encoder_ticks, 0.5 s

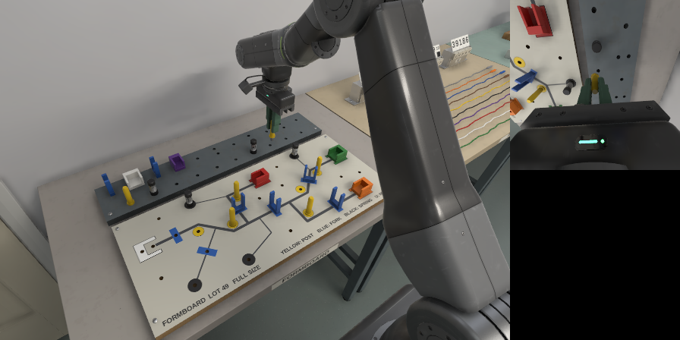R joints 7 53 62 0 65 83, 668 -143 75, 0 0 -100, 100 0 0, 12. Torso joints 434. Base. Camera 100 306 591, 60 -41 -69, -55 -83 2
2130,2649,2752,2048,2789,2992,12,434,0,0,2048

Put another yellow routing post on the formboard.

2121,2490,2973,2048,2727,3002,0,434,0,0,2048
